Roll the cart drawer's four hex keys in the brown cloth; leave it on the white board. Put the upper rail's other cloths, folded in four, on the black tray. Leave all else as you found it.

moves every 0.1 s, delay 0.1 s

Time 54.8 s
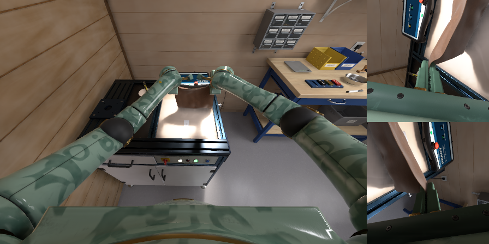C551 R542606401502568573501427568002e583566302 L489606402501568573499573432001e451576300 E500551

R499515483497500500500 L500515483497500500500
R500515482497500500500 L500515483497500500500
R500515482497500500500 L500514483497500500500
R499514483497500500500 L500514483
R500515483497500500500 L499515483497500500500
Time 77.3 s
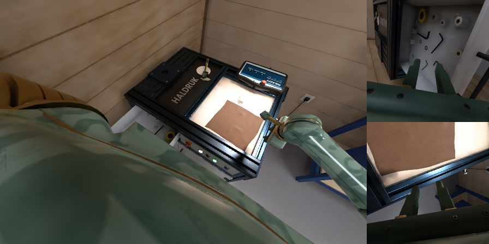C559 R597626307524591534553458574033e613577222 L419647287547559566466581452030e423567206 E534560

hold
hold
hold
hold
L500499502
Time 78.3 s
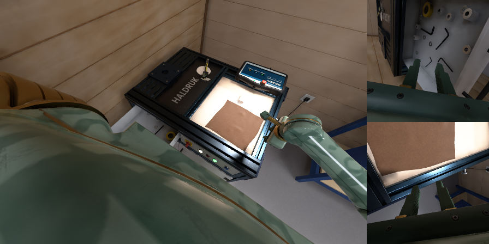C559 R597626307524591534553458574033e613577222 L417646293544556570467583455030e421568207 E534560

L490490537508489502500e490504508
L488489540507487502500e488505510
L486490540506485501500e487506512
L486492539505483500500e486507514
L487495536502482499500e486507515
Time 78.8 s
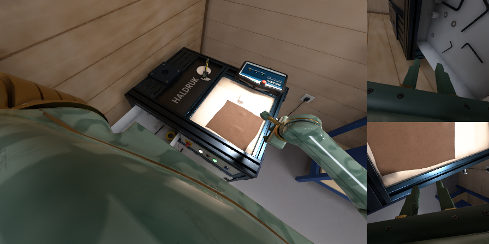C559 R597626307524591534553458574033e613577222 L411641313525547585474588460030e414571213 E534560

L489500532498482498500e485507516
L491505526494482497500
L494511520490482496500e484506519
L498516513486483495500e484506521
L501520505482485494500e485505521
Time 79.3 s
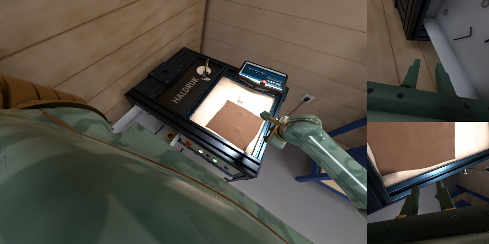C559 R597626307524591534553458574033e613577222 L405643330498552585493585448030e405574222 E534560

L504522498479486492500e485504522
L505522492478485491500e485504523
L505520488477485490500e486504524
L505516486477485490500e487503524
L505511486478485490500e488503523
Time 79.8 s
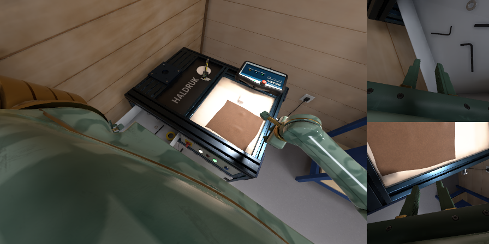C559 R597626307524591534553458574033e613577222 L408654328489582557523558422030e398577234 E534560

L504507486479485490500e490503522
L505502487481486491500
L505499488483488493500
L505497490485491494500e494501517
L505495492487493495500e496502515
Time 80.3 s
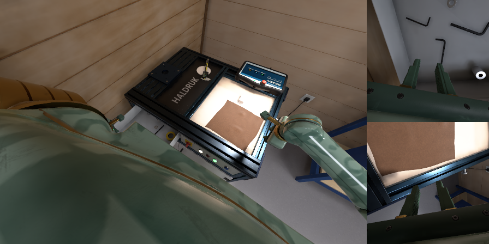C559 R597626307524591534553458574033e613577222 L411658320494598520551520417030e392578245 E534560

L504495493489494497500e496501513
L503495494491495498500e496500510
L502496497494497498500e497500507
L501498498497498499500
L500499499
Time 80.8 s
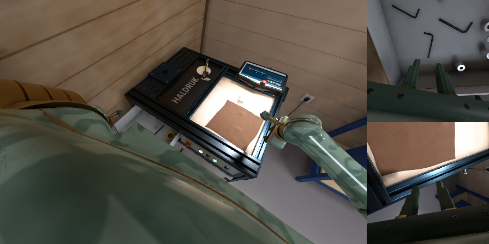C559 R597626307524591534553458574033e613577222 L413655317499600501560501420030e391578251 E534560

hold
hold
L501514499500500499497
L502528499499499499495
L502532499
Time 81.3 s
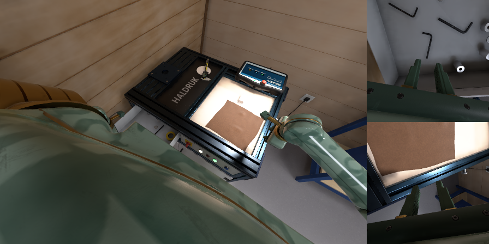C559 R597626307524591534553458574033e613577222 L413657317500600500561500420027e391579251 E534560

L502531499
L502531499501499500500e516517501
L502529499
L502518499500499500500
hold
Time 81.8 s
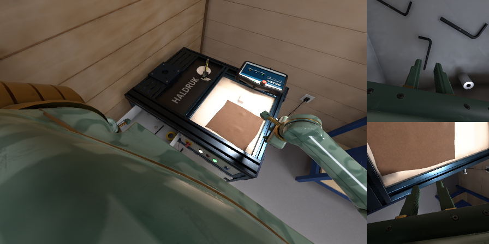C559 R597626307524591534553458574033e613577222 L415676316501600500562499421025e399588253 E534560

hold
hold
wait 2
L500506500
L501513501
L501515501
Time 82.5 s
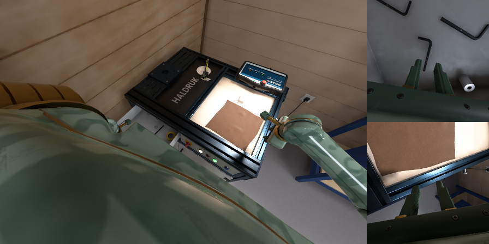C559 R597626307524591534553458574033e613577222 L415678316501600500562499422025e399589254 E534560

L501514501
L501514501
L501513500
L501509500
L500506500
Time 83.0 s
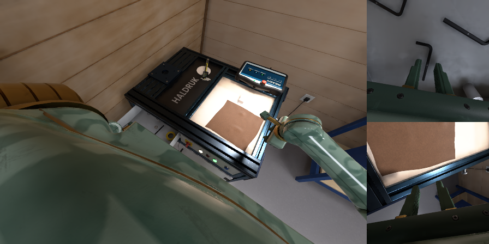C559 R597626307524591534553458574033e613577222 L416686317501600499562499422025e403593257 E534560

L500504500
L500504500
L500504500
L500503500
hold
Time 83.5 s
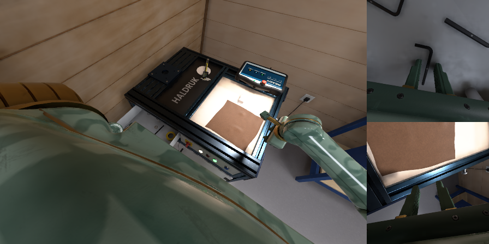C559 R597626307524591534553458574033e613577222 L416689317501600500562499422025e404594258 E534560

hold
L500502500
L500500500
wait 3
L500500500500500500474
hold
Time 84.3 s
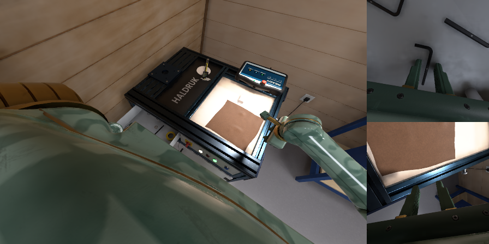C559 R597626307524591534553458574033e613577222 L416689317501600500562499422020e404594258 E534560

hold
hold
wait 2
L501490500
L502479501
L502474501e493493493
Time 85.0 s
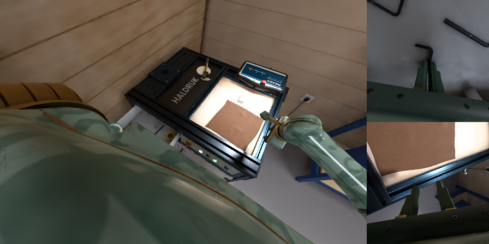C559 R597626307524591534553458574033e613577222 L416687317501600500562499422004e403593257 E534560

L502474501
L502475501
L502475501
L502475501
L502476501
